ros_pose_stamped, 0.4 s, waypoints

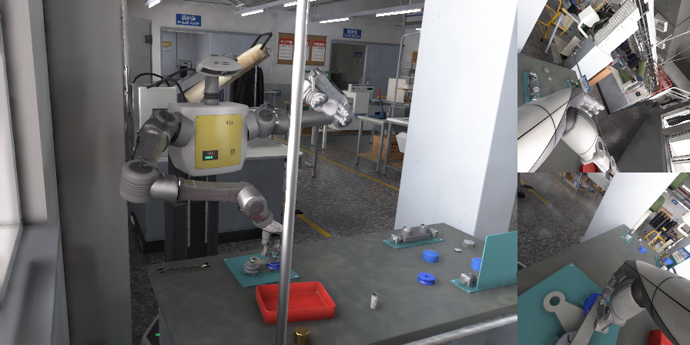R 569 -42 54, -1 -2 -100, 7 100 -2, 5, tips 17 35 123, 19 66 124, 7 48 73, -11 45 66. L 503 231 523, 70 -70 -15, -64 -70 31, 104, tips 9 10 133, 25 -112 135, 7 -113 135, -11 -113 131. Camera 1575 -855 678, -78 57 -25, 58 81 4
right_pose: {position: {x: 0.5690, y: -0.0425, z: 0.0541}, orientation: {x: -0.034, y: -0.999, z: 0.011, w: 0.004}}
right_gripper: {position: 0.0054}
right_thumb: {thumb_x: 0.0171, thumb_y: 0.0353, thumb_z: 0.1227}
right_index: {index_x: 0.0188, index_y: 0.0660, index_z: 0.1238}
right_middle: {middle_x: 0.0071, middle_y: 0.0479, middle_z: 0.0733}
right_ring: {ring_x: -0.0115, ring_y: 0.0453, ring_z: 0.0658}
left_pose: {position: {x: 0.5026, y: 0.2315, z: 0.5233}, orientation: {x: 0.737, y: -0.176, z: 0.554, w: 0.343}}
left_gripper: {position: 0.1037}
left_thumb: {thumb_x: 0.0088, thumb_y: 0.0099, thumb_z: 0.1331}
left_index: {index_x: 0.0249, index_y: -0.1125, index_z: 0.1348}
left_middle: {middle_x: 0.0065, middle_y: -0.1125, middle_z: 0.1353}
left_ring: {ring_x: -0.0114, ring_y: -0.1133, ring_z: 0.1313}

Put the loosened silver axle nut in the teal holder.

right_pose: {position: {x: 0.5688, y: -0.0418, z: 0.0529}, orientation: {x: -0.429, y: -0.903, z: 0.003, w: 0.003}}
right_gripper: {position: 0.0049}
right_thumb: {thumb_x: 0.0176, thumb_y: 0.0356, thumb_z: 0.1227}
right_index: {index_x: 0.0186, index_y: 0.0657, index_z: 0.1238}
right_middle: {middle_x: 0.0067, middle_y: 0.0473, middle_z: 0.0796}
right_ring: {ring_x: -0.0105, ring_y: 0.0433, ring_z: 0.0708}
left_pose: {position: {x: 0.5036, y: 0.2317, z: 0.5228}, orientation: {x: 0.738, y: -0.176, z: 0.554, w: 0.343}}
